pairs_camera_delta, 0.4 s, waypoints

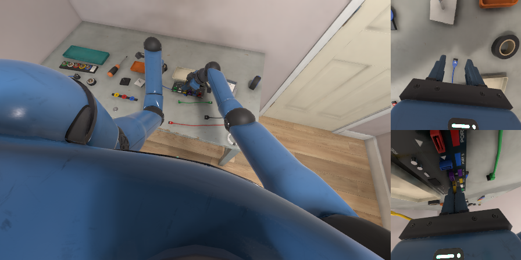R -65 -253 823, -65 13 75, -26 89 -38, 6. L -229 -306 831, -18 30 94, 48 -81 34, 47. Camera 695, 0 -40 -92

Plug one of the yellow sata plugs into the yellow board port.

R: position x=+1 y=+0 z=-3 rotation rx=-0.3 ry=+0.4 rz=-0.1 grip=-6 | L: position x=+0 y=-1 z=+1 rotation rx=-0.1 ry=+0.0 rz=+0.0
